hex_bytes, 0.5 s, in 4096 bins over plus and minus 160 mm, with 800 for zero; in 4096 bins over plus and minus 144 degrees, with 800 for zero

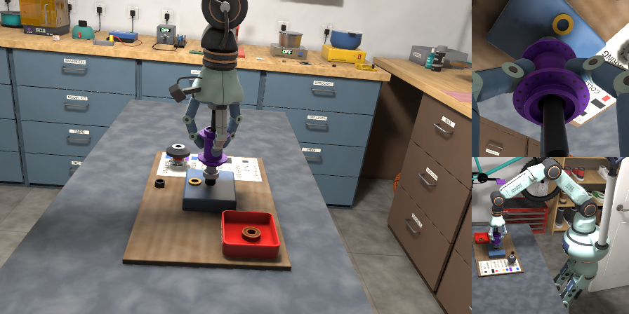R -15 288 718, 0 100 7, -24 -6 97, 31, tips 0 -24 146, 20 11 146, -20 11 146. Base. Camera 1271, 4 40 92, 100 -9 0

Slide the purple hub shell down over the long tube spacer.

7FE7FF8058008008077C98006B780F9258AF8116CD8B0810800800800
